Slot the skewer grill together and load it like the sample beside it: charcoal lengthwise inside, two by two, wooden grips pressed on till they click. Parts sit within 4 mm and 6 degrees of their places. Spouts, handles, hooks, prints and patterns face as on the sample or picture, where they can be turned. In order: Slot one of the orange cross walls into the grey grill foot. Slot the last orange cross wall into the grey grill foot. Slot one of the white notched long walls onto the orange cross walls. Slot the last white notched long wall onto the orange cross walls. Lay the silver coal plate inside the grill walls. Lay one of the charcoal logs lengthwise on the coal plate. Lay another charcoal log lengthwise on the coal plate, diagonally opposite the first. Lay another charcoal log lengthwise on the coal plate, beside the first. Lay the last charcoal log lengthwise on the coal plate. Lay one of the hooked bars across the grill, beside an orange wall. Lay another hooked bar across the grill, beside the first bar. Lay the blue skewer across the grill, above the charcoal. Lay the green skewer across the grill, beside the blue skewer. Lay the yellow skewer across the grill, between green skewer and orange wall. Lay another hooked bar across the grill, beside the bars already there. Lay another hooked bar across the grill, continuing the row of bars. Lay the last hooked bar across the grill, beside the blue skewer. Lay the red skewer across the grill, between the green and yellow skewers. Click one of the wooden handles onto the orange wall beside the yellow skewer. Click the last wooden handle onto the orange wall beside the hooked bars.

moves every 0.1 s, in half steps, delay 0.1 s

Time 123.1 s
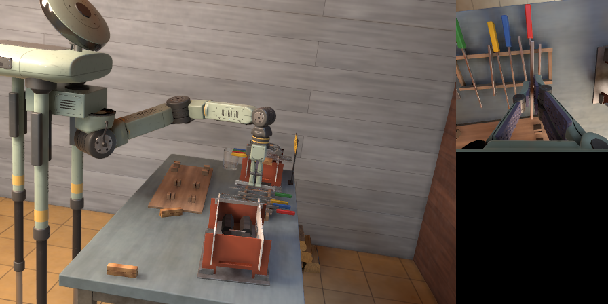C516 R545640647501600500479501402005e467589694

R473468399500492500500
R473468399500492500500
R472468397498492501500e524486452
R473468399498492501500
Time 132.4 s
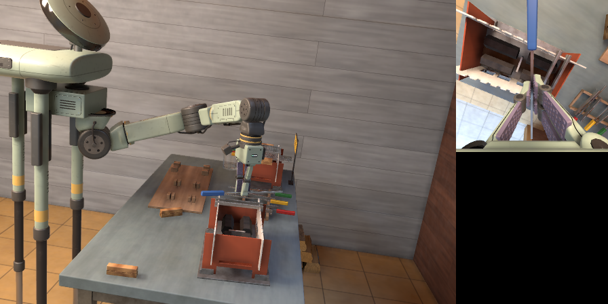C516 R527623571499600500472499596004e485587648

R481522426500550500500
R487536451500528500500
R495538476498512501500
R500528494
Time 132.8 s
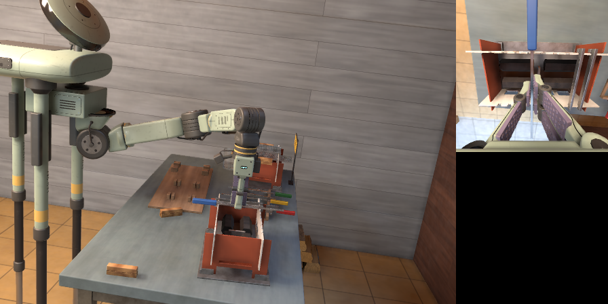C516 R524628557499600501504499600004e486590635

R500514500
R500504500499500498500
hold
hold
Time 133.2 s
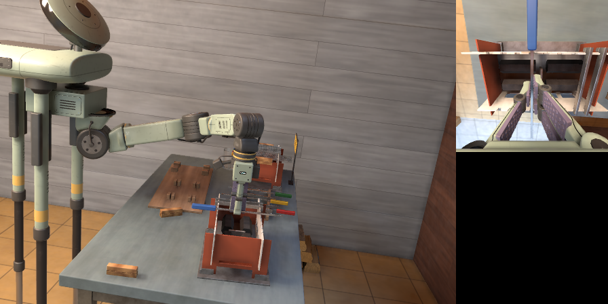C516 R524631556500600500504500600004e487592636

R498508501
R498518501
R500524500
R500522500
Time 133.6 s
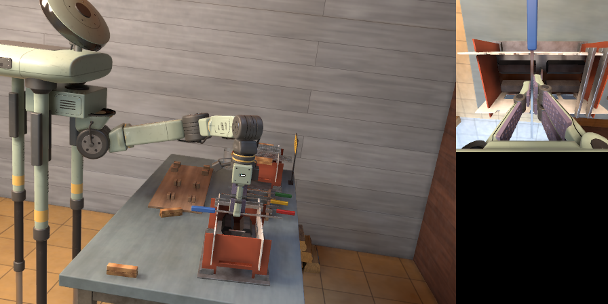C516 R523634556500600500504500600004e487593637

R498518501
R500516500
hold
R499504498
